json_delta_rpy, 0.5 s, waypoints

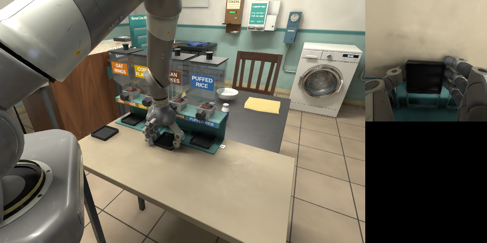R 444 381 27, 7 5 -100, -62 79 0, 85, tips 0 -57 176, 30 48 178, 0 51 178, -30 51 178. Base. Camera 224 -300 512, 35 80 -48, 91 -40 0

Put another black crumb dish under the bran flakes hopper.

{"arm": {"position": {"x": 0.3, "y": 0.0, "z": -0.3}, "rotation": {"roll": 0.0, "pitch": -0.2, "yaw": 0.0}, "grip": 0.62, "thumb": {"thumb_x": 0.0, "thumb_y": -5.2, "thumb_z": 0.1}, "index": {"index_x": 0.0, "index_y": 4.9, "index_z": 0.0}, "middle": {"middle_x": 0.0, "middle_y": 5.5, "middle_z": 0.1}, "ring": {"ring_x": 0.0, "ring_y": 5.4, "ring_z": 0.0}}}
